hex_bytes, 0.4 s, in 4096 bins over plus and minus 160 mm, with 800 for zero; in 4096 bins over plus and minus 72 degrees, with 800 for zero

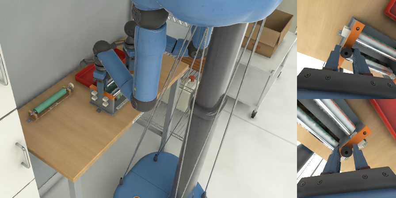R -4 1040 1353, 0 100 0, -39 0 92, 33. L -125 1040 1170, 0 100 0, 30 0 95, 33. Base. Camera 1992, 6 68 73, 100 -9 0

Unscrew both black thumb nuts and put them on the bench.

802802804801801A39D108018018058017FDA40D32800800800
